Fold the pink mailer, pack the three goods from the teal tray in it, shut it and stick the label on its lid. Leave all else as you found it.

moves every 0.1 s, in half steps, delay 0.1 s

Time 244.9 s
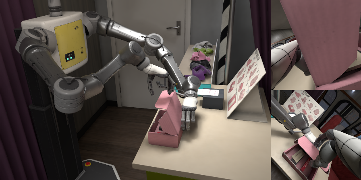C524 R520626521506600500600494496060t512513634i526589635m507589635r489543571e434592456 L548670512491591459520542588036t514476634i526423635m507424635r489457571e518596619

R513498435497462507500t501504500i500495500m500495500 L531470518500494500500t499505500i500495500m500495500
R518496415497454507500 L535452531506486499500t499506500i500493500m500493500
R516496415499454506500t500501500i500499500m500499500 L526440543512480498500t499505500
R516494417499454506500t500506499i500497499m500497499r500500499 L518428554516474500500
R516494419499454506500t500501500i500499500m500499500r500500501 L513424561518468499500
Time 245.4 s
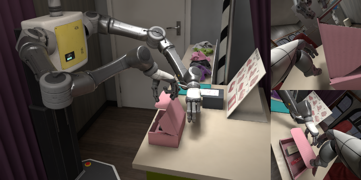C524 R524626504500600498595501530052t513516634i526585635m507585635r489543571e427583448 L556660519496593463510537592048t513481634i526416635m507417635r489457571e522588626

R516504427499458504500t500502500i500499500m500498500r500501500 L513422561520466501500
R512516442499466504500t500499500m500501500r500500501 L508430557520466501500
R507532463498480502500 L493444548521462503500
R502540486m500501500 L476464540521458505500
R498544498500498500500 L462480532519456507500
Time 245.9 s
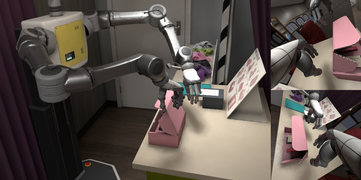C524 R527631489496600497583505556049t513518634i526583635m507584635r489543572e426577446 L557643534504598480478520595049t513482634i526416635m507416635r489457571e526559640

R498544502 L455488525517456508500
R499546504 L452496519515460506500
R499544504e507520509 L452502515515466506500
R498526502 L452510505511480504500
R498506502 L459512496504492501500
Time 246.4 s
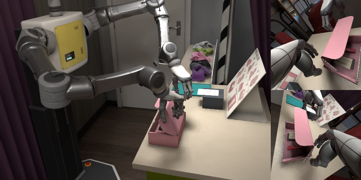C524 R527643489496600497582505557050t513518634i526583635m507584635r489543572e426583448 L546642540502600494445506583049t513482634i526416635m507416635r489457571e524541636

L473510496
L488504500
R498498502
hold
hold
hold
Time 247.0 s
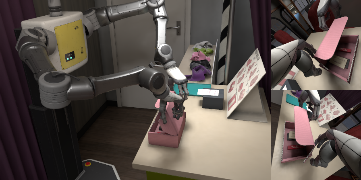C524 R528643489496600497582505557050t513518634i526583635m507584635r489543572e426583448 L542644539502600495444505582049t513482634i526416635m507416635r489457571e524541634

R496496503
hold
hold
hold
R497498505500504498500 L493500495500498500500
R494500511501510496500 L491500491500496498500
